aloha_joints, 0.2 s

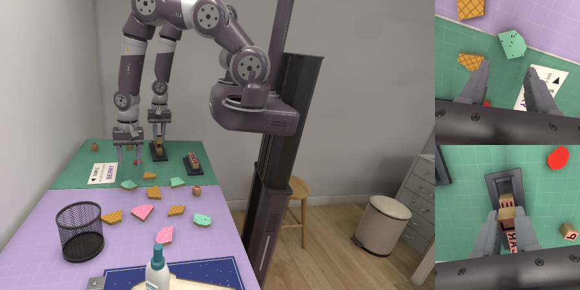R joints -13 24 60 87 1 10 84, 356 -119 992, -1 0 -100, 95 31 -1, 23. L joints -12 48 24 97 -1 11 -60, 419 115 986, 0 0 -100, 95 30 0, 49. Torso joints 927. Base. Camera 196 852 1392, -10 -91 -39, -99 6 11
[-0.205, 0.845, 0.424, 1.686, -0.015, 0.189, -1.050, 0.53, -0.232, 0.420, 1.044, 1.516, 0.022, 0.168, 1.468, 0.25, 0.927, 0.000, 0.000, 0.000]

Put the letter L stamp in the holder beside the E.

[-0.205, 0.845, 0.424, 1.686, -0.014, 0.188, -1.051, 0.53, -0.283, 0.434, 1.047, 1.512, 0.027, 0.154, 1.514, 0.14, 0.927, 0.000, 0.000, 0.000]
